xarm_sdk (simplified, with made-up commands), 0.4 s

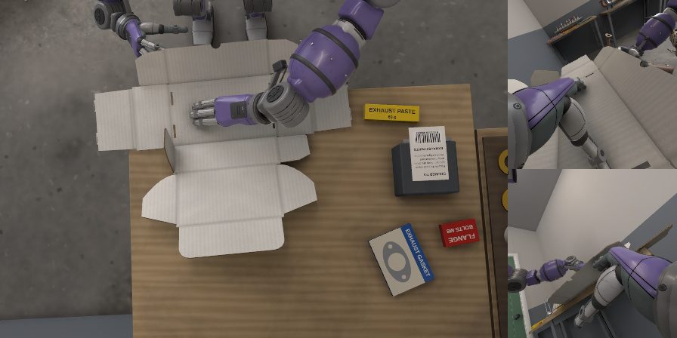R 324 -94 782, 20 98 5, 76 -18 62, 96, tips 15 -12 123, 21 104 125, 3 106 125, -13 107 121. L 485 29 797, -16 -3 -99, -5 100 -3, 96, tips 15 37 105, 21 -129 107, 4 -134 106, -12 -131 104. Base. Camera 759 74 2057, -10 0 -99, 4 100 -1
right.set_servo_cartesian([323.9, -94.4, 782.2, 85.3, -51.6, 172.4])
right.set_gripper_position(850)
right.move_thumb(15.1, -12.3, 123.0)
right.move_index(20.8, 104.4, 124.6)
right.move_middle(3.5, 106.4, 125.3)
right.move_ring(-12.8, 107.3, 121.1)
left.set_servo_cartesian([485.0, 28.8, 797.1, -178.5, -9.2, -177.3])
left.set_gripper_position(850)
left.move_thumb(15.2, 37.0, 105.4)
left.move_index(21.5, -129.2, 107.2)
left.move_middle(4.3, -133.7, 106.3)
left.move_ring(-12.1, -130.7, 104.4)
base.move(0.0, 0.0, 0.0)

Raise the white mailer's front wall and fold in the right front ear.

right.set_servo_cartesian([331.5, -100.8, 809.7, 95.5, -60.4, 169.1])
right.move_thumb(14.9, -12.0, 123.1)
right.move_index(25.8, 112.4, 121.7)
right.move_middle(3.5, 106.6, 125.3)
left.set_servo_cartesian([478.5, 34.3, 778.3, -180.3, -10.6, -176.9])
left.move_thumb(17.9, 34.0, 108.5)
left.move_index(21.4, -129.3, 107.2)
left.move_middle(3.3, -113.6, 116.5)
left.move_ring(-13.0, -130.8, 104.4)
base.move(0.0, -0.1, 0.0)
